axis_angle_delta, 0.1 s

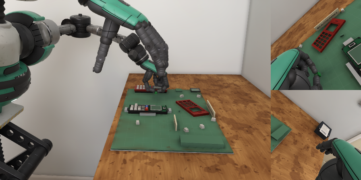R 496 -249 255, 0 0 -100, 100 0 0, 96, tips 15 -12 123, 21 106 124, 4 106 125, -13 107 122, -28 104 102. L 557 254 36, 0 1 -100, -100 -1 0, 0, tips 18 -35 106, 19 -55 108, 6 -44 67, -10 -41 59, -21 -41 54. Base. Camera 540 -726 365, -6 95 -31, 100 7 0

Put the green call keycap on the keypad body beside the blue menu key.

right position: 0.0 0.0 0.0
left position: -1.4 -3.8 0.0; rotation: -0.11 -0.02 0.99 0.8; gripper: 0.0; thumb: 0.0 -0.2 -0.2; index: 0.0 0.3 -0.1; middle: 0.0 0.0 0.0; ring: 0.0 0.0 0.0; little: 0.0 0.0 0.0
base: 0.0 0.0 0.0
